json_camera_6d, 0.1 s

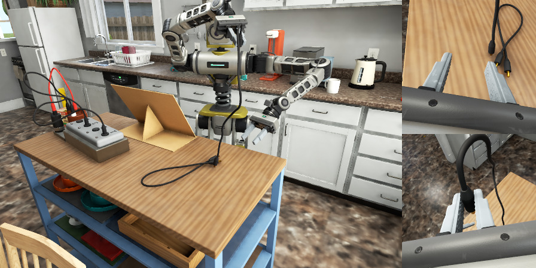R 134 -321 907, 27 82 -51, -95 16 -26, 17. L 194 19 1041, -67 69 -27, -61 -31 73, 50. Base. Camera 1471, -3 -91 -41
{"right": {"position": [0.134, -0.321, 0.907], "rotation": [0.136, -0.557, -0.819, -0.952, 0.156, -0.264], "gripper": 0.017}, "left": {"position": [0.194, 0.019, 1.041], "rotation": [-0.422, -0.651, -0.631, -0.613, -0.309, 0.728], "gripper": 0.050}, "base": [0.000, 0.000, 0.000]}

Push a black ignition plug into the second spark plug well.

{"right": {"position": [0.134, -0.322, 0.907], "rotation": [0.136, -0.559, -0.818, -0.952, 0.155, -0.264], "gripper": 0.000}, "left": {"position": [0.194, 0.019, 1.041], "rotation": [-0.422, -0.651, -0.631, -0.613, -0.309, 0.728], "gripper": 0.050}, "base": [0.000, 0.000, 0.000]}
